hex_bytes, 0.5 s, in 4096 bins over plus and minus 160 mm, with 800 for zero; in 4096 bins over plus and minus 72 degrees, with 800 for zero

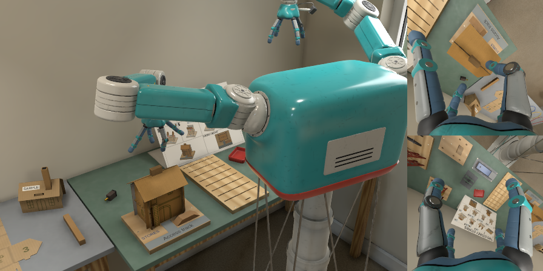R 303 392 1501, 0 100 0, -92 0 -39, 126, tips 0 -73 123, 72 0 123, 0 72 123, -72 0 123. L -165 627 1122, 0 100 -1, 58 -1 -81, 53, tips 0 34 123, 94 0 111, 0 -33 123, -94 0 111. Base. Camera 931, -1 47 88, 100 2 0

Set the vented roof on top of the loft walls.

8008008008008008000008008008008008008008008008008008008008058067C480080080093B8008008008008008008008008007FF8007FC800800800
